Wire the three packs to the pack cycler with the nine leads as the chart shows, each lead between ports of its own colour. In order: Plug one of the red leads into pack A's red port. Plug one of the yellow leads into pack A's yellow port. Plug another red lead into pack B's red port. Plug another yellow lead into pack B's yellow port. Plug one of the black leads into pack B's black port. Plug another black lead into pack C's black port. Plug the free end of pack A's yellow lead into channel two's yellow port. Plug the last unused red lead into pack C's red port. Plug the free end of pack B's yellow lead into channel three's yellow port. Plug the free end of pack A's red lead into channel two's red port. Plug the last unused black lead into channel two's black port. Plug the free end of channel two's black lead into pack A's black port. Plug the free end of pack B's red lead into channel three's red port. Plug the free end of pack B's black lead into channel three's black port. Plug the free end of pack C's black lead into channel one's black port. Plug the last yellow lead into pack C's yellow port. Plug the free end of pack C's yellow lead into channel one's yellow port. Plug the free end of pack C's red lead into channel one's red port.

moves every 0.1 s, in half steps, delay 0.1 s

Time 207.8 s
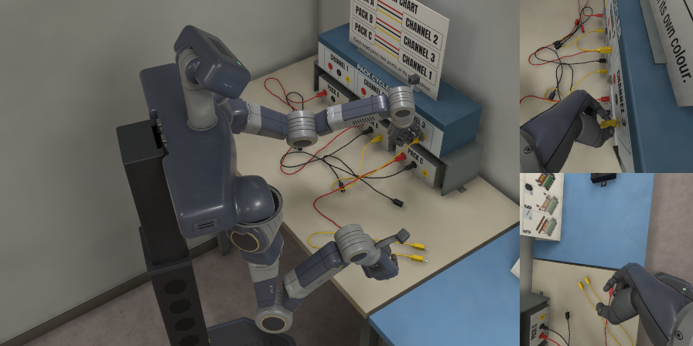C543 R563808501530543585535578448013t516527624i515567625m507543574r490540566l478539559e488825472 L599808609568573506562447443001t514465624i516442626m507455562r490457555l478458551e513787600

L512496509
L513496511t509479492
L514496509502498498500
L514498507
L514500507
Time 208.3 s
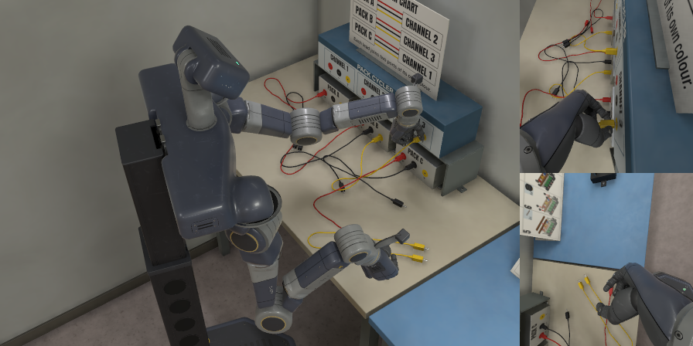C543 R563808501530543585535578448013t516527624i515567625m507543574r490540566l478539559e489824472 L600808609566575511567448447000t512463623i515441626m507455562r490457555l478458551e515784598

L512502509t511481492
L513502511t506480492i505527488
L511500514
L511498512
L508496506
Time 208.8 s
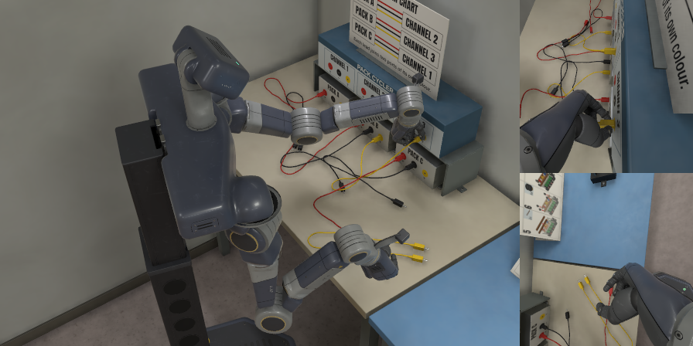C543 R563808501530543585534578448013t516527624i515567625m507543574r490540566l478539559e489824472 L601808610566574511567448447000t510462622i516441626m507455562r490457555l478458551e515783598

L509496504
L511498504
L513500503t510481493
L511502504500502498500
L502502502501510496500
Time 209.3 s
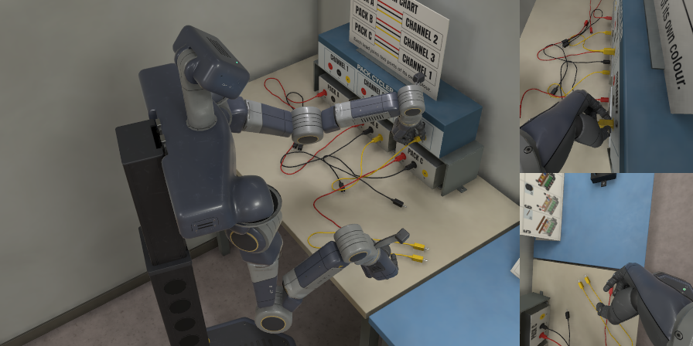C543 R563808501530543585535578448013t516527624i515567625m507543574r490540566l478539559e489824472 L601808610566575511568448448000t509461622i516440626m507455562r490457555l478458551e516783598

L496502499501516494500
L491502496501518496500
L486500493501514496500e481520517
L488500492500508498500
L490498492500504500500
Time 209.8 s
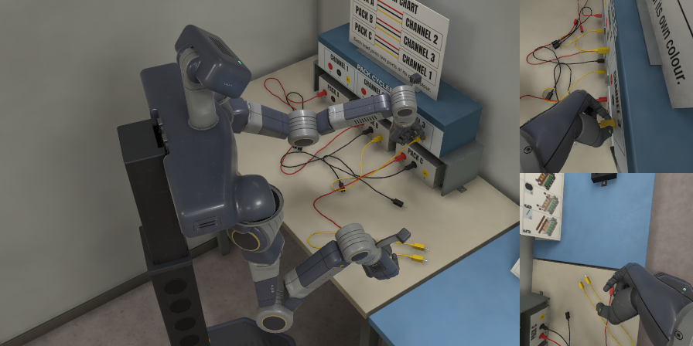C543 R564808502529544585534578448013t516527624i515567625m507543574r490540566l478539559e488824472 L600808610569572504559446440000t513464623i517441626m507455562r490457555l478458551e512788601

Lt506478490
L492498494
hold
hold
L496498499500500500500
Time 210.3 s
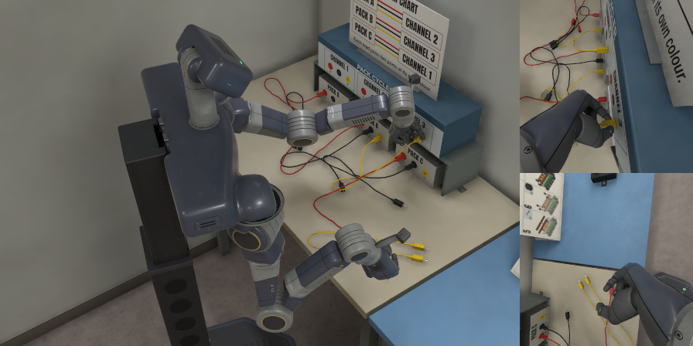C543 R564808502530544585534578448013t516527624i515567625m507543574r490540566l478539559e488824473 L600809610569572503558446439001t514464623i517442626m507455562r490457555l478458551e511788602

hold
L495496497
hold
L498498498
hold
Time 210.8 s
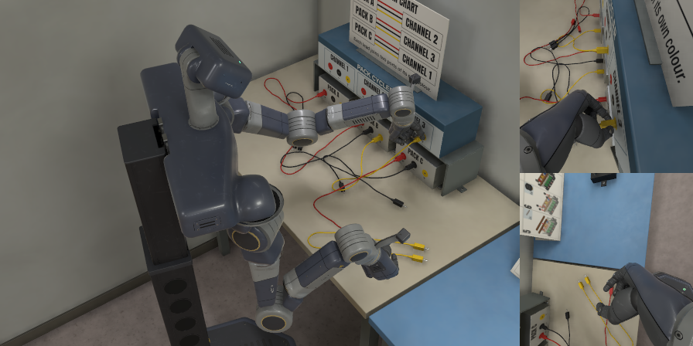C543 R563808502530544585534578448013t516527624i515567625m507543574r490540566l478539559e488824472 L600809610569572503558446439001t514464623i517442626m507455562r490457555l478458551e511788602

L496498499
hold
L498498498
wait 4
L496498499t502487496i501514495
L493498495t500499500i500501500
L492498494t500501500i500499500
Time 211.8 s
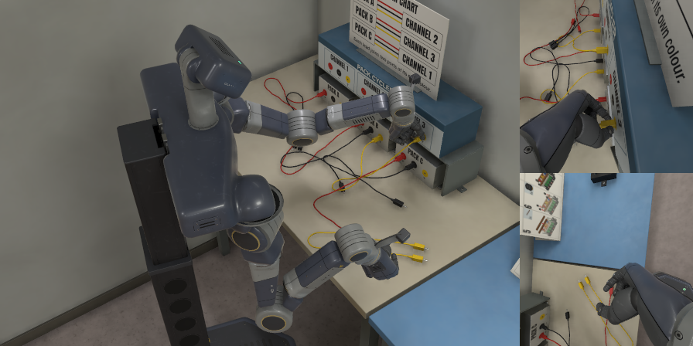C543 R563808502530544585534578448013t516527624i515567625m507543574r490540566l478539559e488824472 L600808610570572503558446439001t513465623i516441626m507455562r490457555l478458551e511788602

L492498494t500502500i500498500
Lt500503499i500497499
Lt500507500i499493499m500500502r500501502l500501501
Lt501505501m500501505r500501504l500501504
Lt501504501m500501506r500502507l501503504
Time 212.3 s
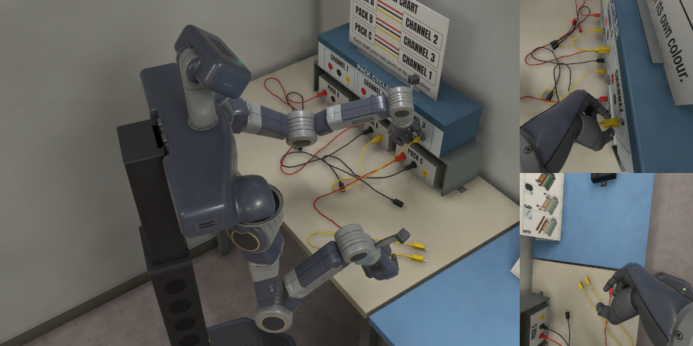C543 R563808502530544585534578448013t516527624i515567625m507543574r490540566l478539559e488824472 L599808609569572503558446439010t513470623i516435626m507455564r490458556l478459552e511789602

Lt501502501i499500500m500500506r500500505l501501505
Lm500500506r500500502
L494494499m500500505r500500502l500500503
L487488499r500500502
L480482501l500500502
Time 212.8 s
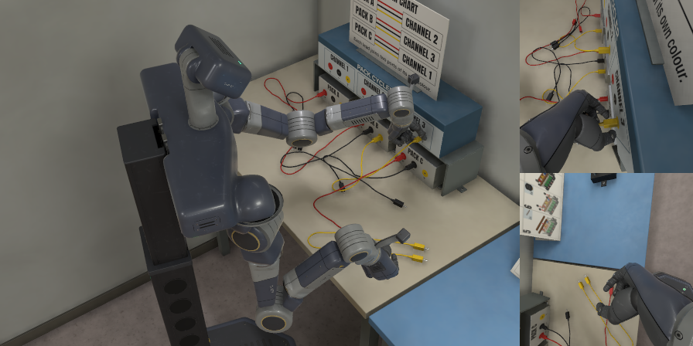C543 R563808502530544585534578448013t516527624i515567625m507543574r490540566l478539559e488824472 L598807609569572503558446439014t514473624i515433625m507456573r490459563l478461558e511789602

L470472503500502500500r500500502
L456468516502510502500m499500501l501500501
L442474542509526504500r500501501
L431482567515540505500m500500501r500501501
L423486583517548504500e421534569
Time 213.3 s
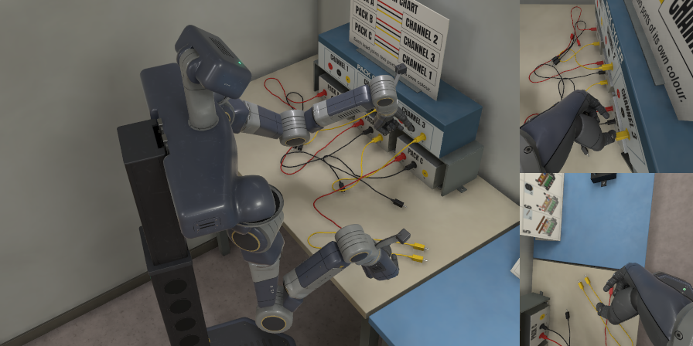C543 R563808501530543585534578448013t516527624i515567625m507543574r490540566l478539559e488824472 L588801615568573497550450429014t514473624i515433625m506456574r490459565l479461560e506792608

L420488592517552502500e409530568
L420492592519552502500e404530555
L420496590519548502500e405528542
L420496590516544500500e409526531
L420498590516542498500e412522520
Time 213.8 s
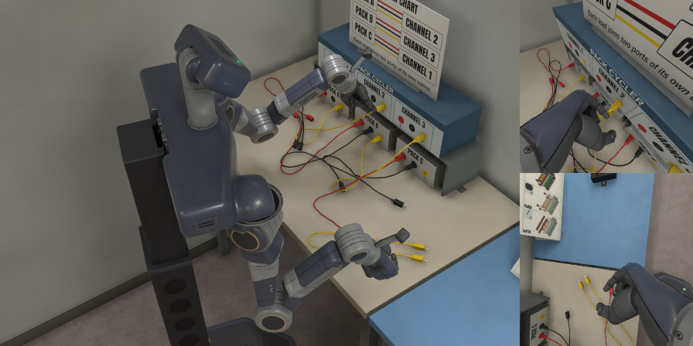C543 R563808502530544585534578448013t516527624i515567625m507543574r490540566l478539559e488824472 L566799640561576479511465407014t514473624i515433625m507456574r490460566l479461560e481801624

L420500590516542498500e417516513
L420498590516542496500e425510511
L420498590516542496500e433504511
L422504590516540496500e443498509
L425512585515540494500e450496507
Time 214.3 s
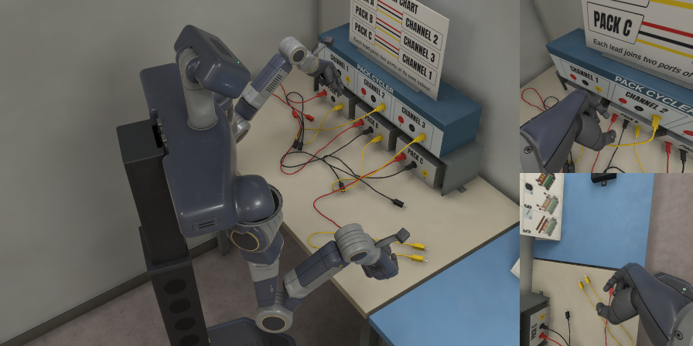C543 R563808502530544585535578448013t516527624i515567625m507543574r490540566l478539559e488824472 L542799668552579466469481407014t514473624i515433625m507456574r490460566l479461560e456805629

L430532578513538495500e459498501
L439560567511532495500e468506493
L447580557511530493500
L449590555511530493500
L449592555511528495500
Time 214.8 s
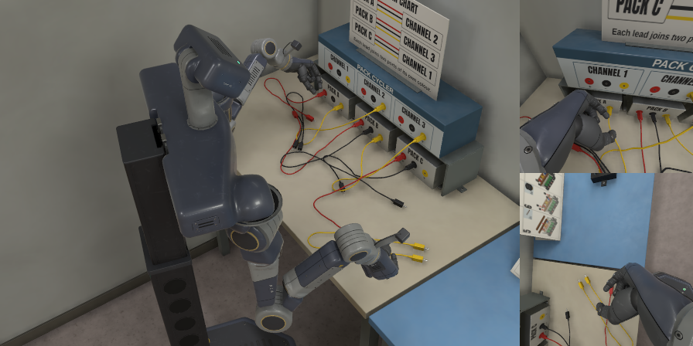C543 R563808502530544585534578448013t516527624i515567625m507543574r490540566l478539559e488825472 L527814685545580459442491419014t514473624i515433625m507456574r490460566l479461560e448806628

L451592554511528495500
L457586545509524494500
L468574532507516496500
L481554517504510499500
L493530504
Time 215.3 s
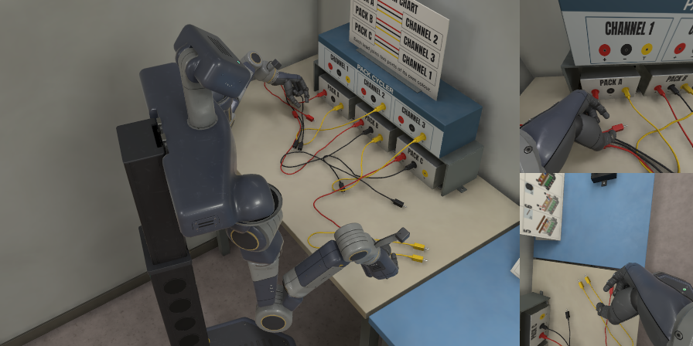C543 R563808502530544585535578448013t516527624i515567625m507543574r490540566l478539559e488824472 L516838697540580456426500433014t514473624i515433625m507456574r490460566l479461560e448802631

L498512498
hold
hold
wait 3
L499496496
hold
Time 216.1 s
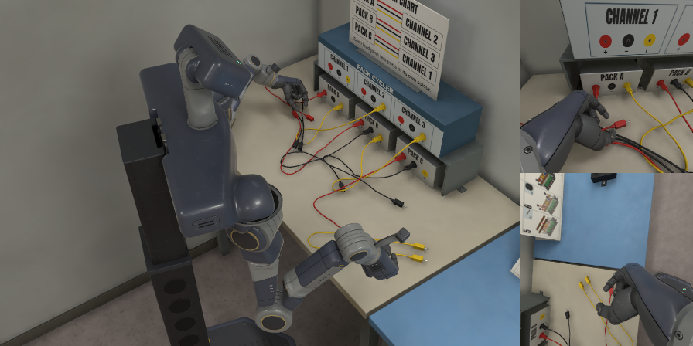C543 R563808502530544585534578448013t516527624i515567625m507543574r490540566l478539559e488824472 L516841698539581456425500433014t514473624i515433625m507456574r490460566l479461560e449802632

hold
hold
L506504492
L515512486502502500500
L523520483
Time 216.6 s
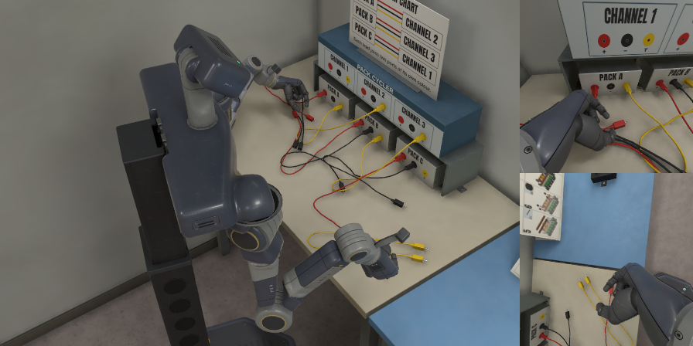C543 R563808502530544585534578448013t516527624i515567625m507543574r490540566l478539559e488824472 L517842696539581456425500434014t514473624i515433625m507456574r490460566l479461560e449803631

L527524484
L519524485
L510522490
L504520491
L502516491
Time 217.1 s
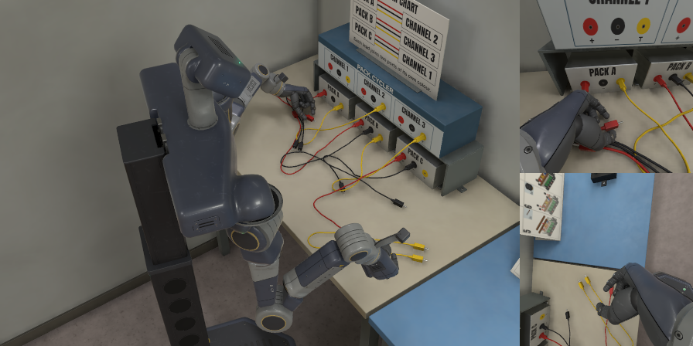C543 R563808502530544585534578448013t516527624i515567625m507543574r490540566l478539559e488824472 L522848693539581456425500434014t514473624i515433625m507456574r490460566l479461560e452804629

hold
L501502496
hold
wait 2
Lt499496500i500505500
L497500497
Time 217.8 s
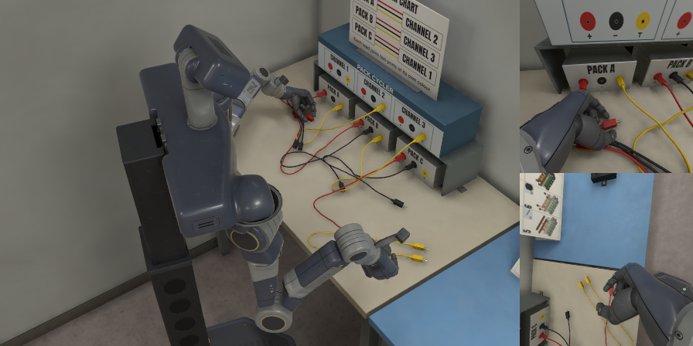C543 R563808502530544585534578448013t516527624i515567625m507543574r490540566l478539559e488824472 L522850693539581456425500434013t515473624i515433625m507456574r490460566l479461560e452805629

Lt499495500i500506500
L498500498502500500500t500496500i501506500
Lt500496500i501506500
L500498498t499495500i501506500
L500490498t499498499i500502499e493496504
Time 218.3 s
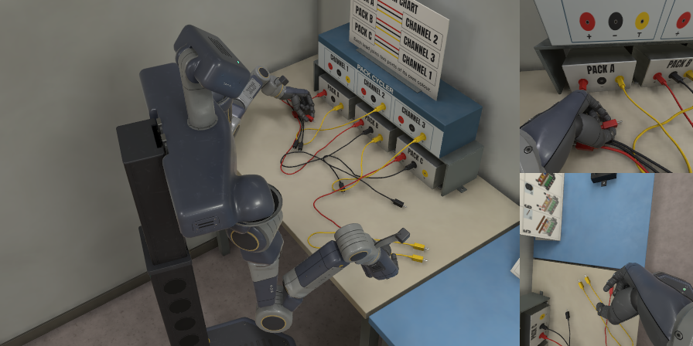C543 R563808502530544585534578448013t516527624i515567625m507543574r490540566l478539559e488824472 L522850693539581457425501434005t516468625i516441626m507456574r490460566l479461560e452805629

L499478496t500489497i502511496m500500498r500500499l500500499
L501456494498496500500t502482493i503518492m500500497r500500497l500500497
L504436489495488503500t501488496i502511496m500500497l501500497
L514414480491474504500t501488496i502512495m500500497r500500497
L522398470485460507500t501485495i502515494m500500497r500500497l501499498
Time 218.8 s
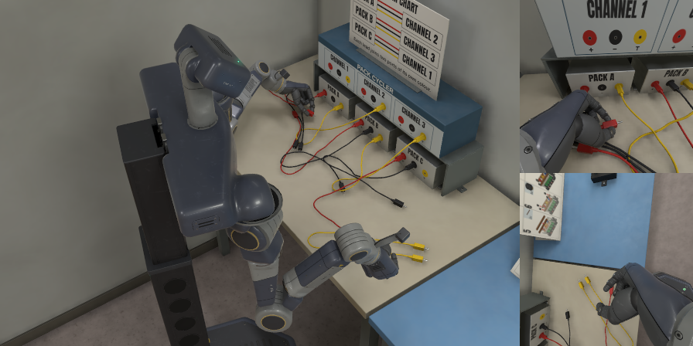C543 R563808502530544585534578448013t516527624i515567625m507543574r490540566l478539559e488824472 L523839692540581457430498429002t516467624i516443625m507456572r490460563l479461557e449807626

L527396465481450508500t502483494i503517493m500500497l500500498
L531406458477446507500t502480493i503519492m500500497r500500497l500500498
L540438450473440506500t503478492i504522491m500500497l500500498
L548470442470432505500t503476490i505524489m500500497r500499497l500499498e525514484
L553488437470428503500m500500497l500499498e533514482
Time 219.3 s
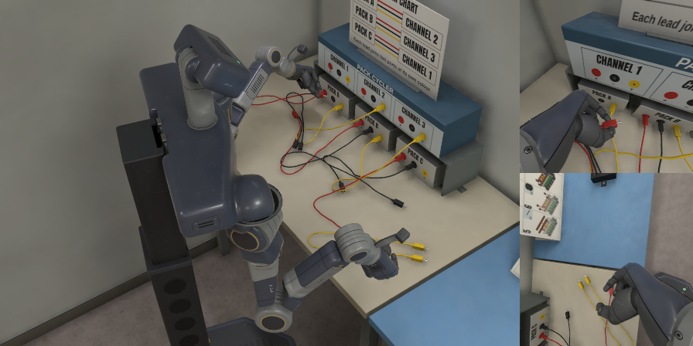C543 R563808502530544585534578448013t516527624i515567625m507543574r490540566l478539559e488824472 L533816681555576466475476406002t516466624i516443625m507456567r490460559l479460554e452810622

L553490435467426501500m500500497r500499498l500499498e546508485
L553476435467426499500e557494499
L550464441469430497500m500499498r499499499l500499499e566482510
L544466461476444495500e561476515
L541476482485464497500
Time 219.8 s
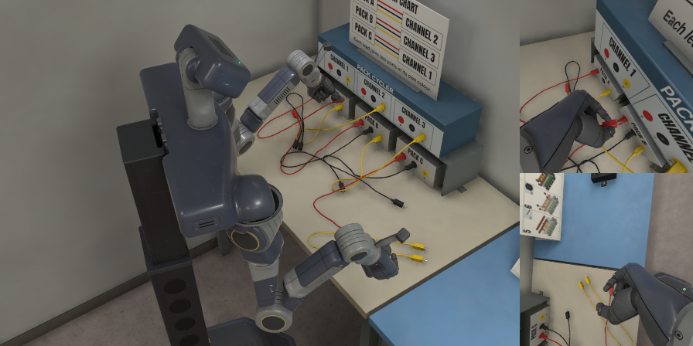C543 R563808502530544585534578448013t516527624i515567625m507543574r490540566l478539559e488824472 L547811666571570486531452418002t516466624i516443625m507455563r490458557l478459551e464810621

L535488502491482498500t503480493i504521491r500499499
L527498512t502487496i502513495
L517500511t502490497i502510496r500499499
L507498505
Li502511496
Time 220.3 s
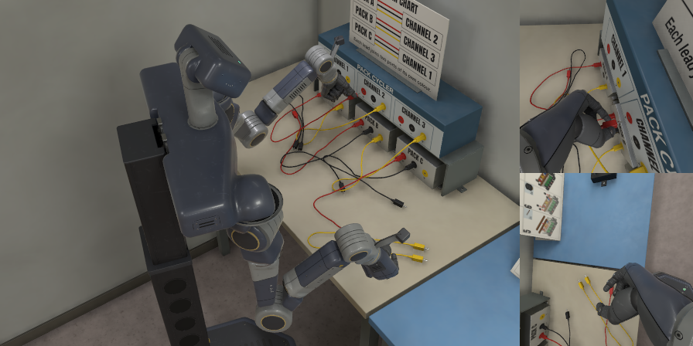C543 R563808502530544585534578448013t516527624i515567625m507543574r490540566l478539559e488824472 L556808666573568494544446429003t516467624i516443625m507455563r490457556l478458551e472805624

L500498498
hold
hold
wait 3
L503498505499498504500
L511500512496496509500
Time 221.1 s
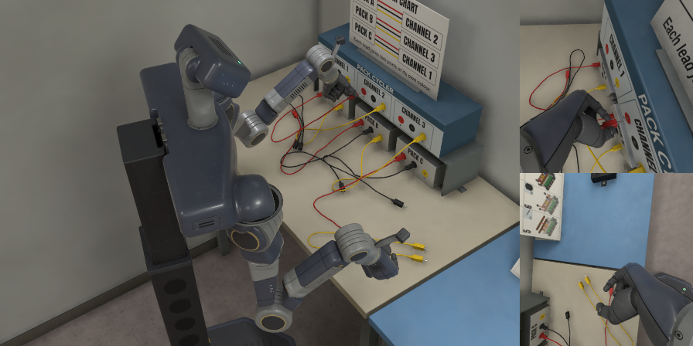C543 R563808502530544585534578448013t516527624i515567625m507543574r490540566l478539559e488824472 L556808666573568494544446429003t516466624i516443625m507455563r490457556l478458551e473805624

L512500509
L510498506
L507498505
L507496503
L504498501
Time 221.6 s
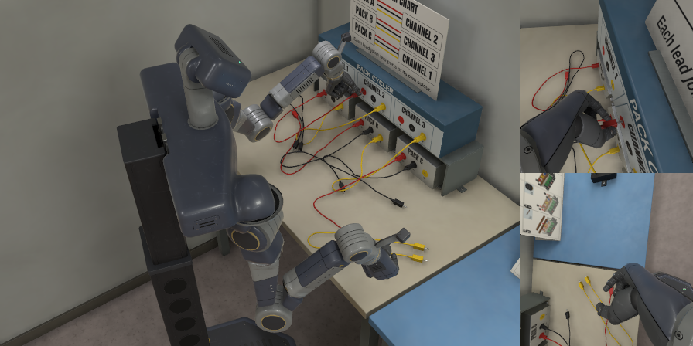C543 R563808502530544585534578448013t516527624i515567625m507543574r490540566l478539559e488824472 L559809669571570493547446430003t516467624i516443625m507455563r490457556l478458551e476801626

hold
Lt503487496i502514495
Lt503485495i502516494
Lt503482494i503519493
Lt504480492i504521491
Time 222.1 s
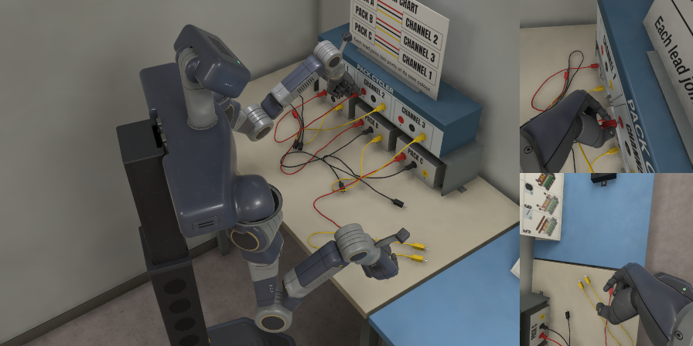C543 R563808502530544585534578448013t516527624i515567625m507543574r490540566l478539559e488824472 L560809669571571493547446430003t516466624i516443625m507455563r490457556l478458551e477801627

Lt504477491i504523490
Lt505476491i505524489
L500498498500498500500t504477491
L505496497498488502500
L509496496498478502500
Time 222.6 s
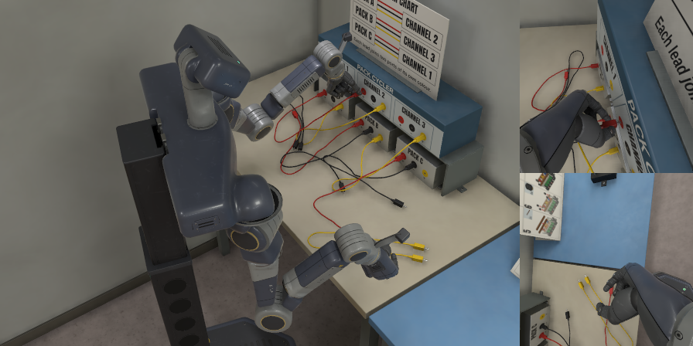C543 R563808502530544585534578448013t516527624i515567625m507543574r490540566l478539559e488824472 L560809669570571495549446431002t516466624i516443625m507455563r490457556l478458551e478800627

L512496499500476502500
L513496501501478504500
L513496503499480504500
L513496505500482502500
L514494507500488500500t508478491
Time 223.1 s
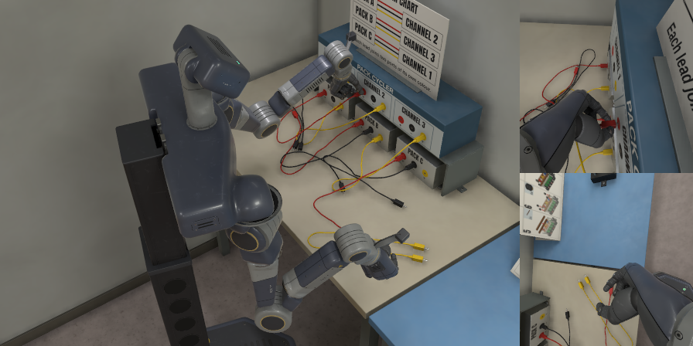C543 R563808502530544585535578448013t516527624i515567625m507543574r490540566l478539559e488824472 L561808670567574507563448443001t513465623i516442626m507455563r490457556l478458551e483797626

L512494508
L513496505
L515498503t511479492
L515500503
L513502505
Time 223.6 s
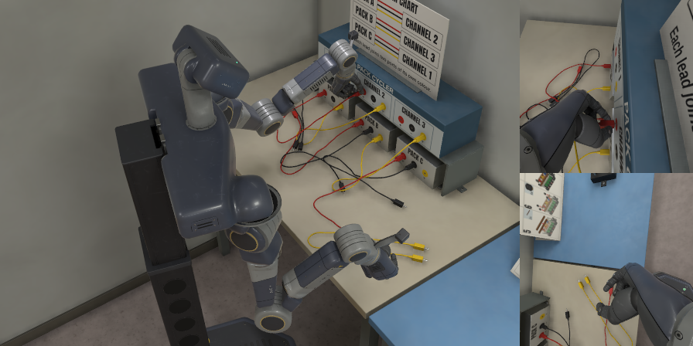C543 R563808502530543585535578448013t516527624i515567625m507543574r490540566l478539559e488824472 L562808670566574510567448447000t511463622i516441626m507455563r490457556l478458551e485796626

L512502508t512481493
L512500509
L512496508502500500500
L512494506
L513494503t512480492
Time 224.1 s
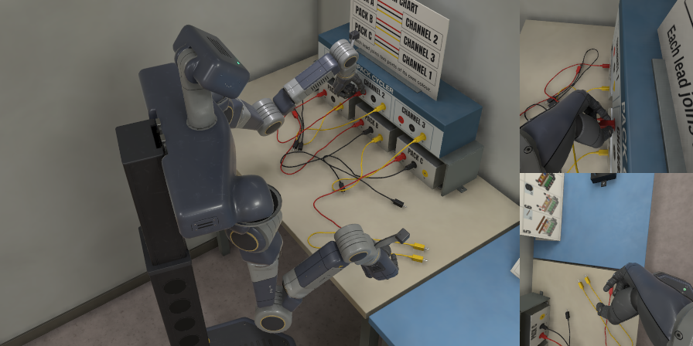C543 R563808501530544585535578448013t516527624i515567625m507543574r490540566l478539559e488824472 L563808671566575510567448446001t512463623i516441626m507455563r490457556l478458551e486795626

L515496503
L515498503e501494506
L513500505501502496500t505480492
L507500503501510496500
L498500498503516495500
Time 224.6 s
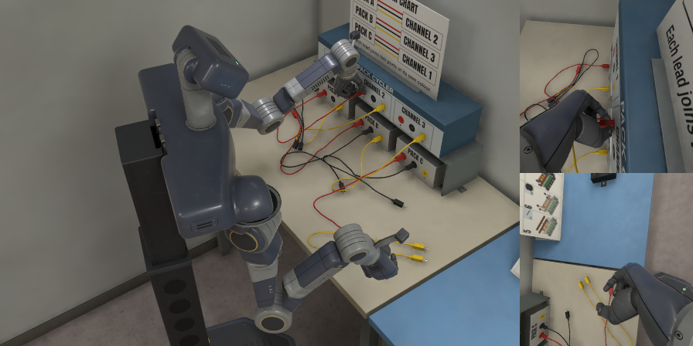C543 R563808502530543585535578448013t516527624i515567625m507543574r490540566l478539559e489825472 L563808671566574510566448446000t512463622i516441626m507455563r490457556l478458551e486795627

L490500494503516495500
L488498491501514496500
L490498490500510498500t504482493i504523490
Lt503480492i505525489
L492496492t502478491i504526488
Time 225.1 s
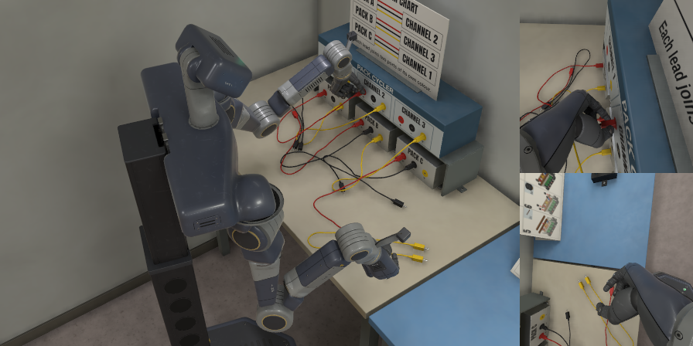C543 R564808502530544585534578448013t516527624i515567625m507543574r490540566l478539559e488825472 L563808670569572502558447438001t515464623i517441626m507455563r490457556l478458551e481798627

hold
hold
L497496497500500500500
hold
hold
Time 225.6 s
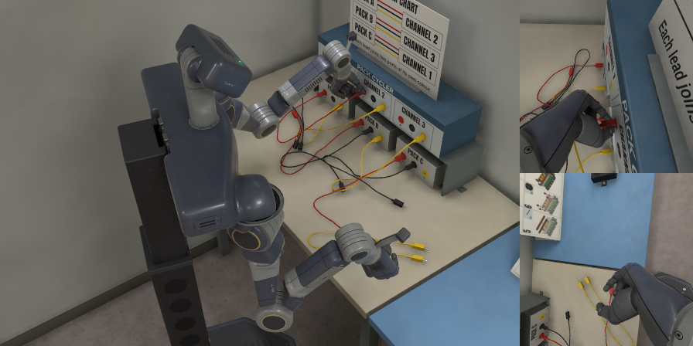C543 R563808502530544585534578448013t516527624i515567625m507543574r490540566l478539559e488825472 L563808670569572502557447438001t515464623i516441626m507455563r490457556l478458551e481798627

hold
L497498497
hold
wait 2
L498498498
hold
